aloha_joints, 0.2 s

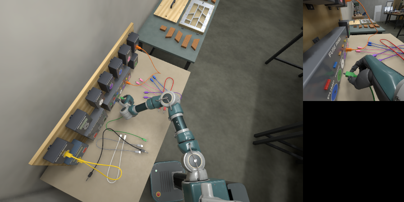R joints 84 83 -120 87 -144 73 -3, 414 -674 85, 48 -43 -77, -68 -74 -1, 1, tips 18 36 124, 20 58 126, 6 45 63, -10 43 56, -22 42 50. Torso joints 781. Base. Camera 331 -169 1211, -11 -39 -91, -99 9 9
[1.471, 1.440, -2.093, 1.514, -2.505, 1.270, -0.052, 0.01, 0.018, 0.036, 0.124, 0.020, 0.058, 0.126, 0.006, 0.045, 0.063, -0.010, 0.043, 0.056, -0.022, 0.042, 0.050, 0.781, 0.000, 0.000, 0.000]

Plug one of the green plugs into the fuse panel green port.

[1.471, 1.464, -2.094, 1.532, -2.536, 1.234, -0.082, 0.00, 0.019, 0.058, 0.115, 0.020, 0.035, 0.115, 0.006, 0.045, 0.063, -0.010, 0.044, 0.056, -0.022, 0.042, 0.050, 0.781, 0.000, 0.000, 0.000]
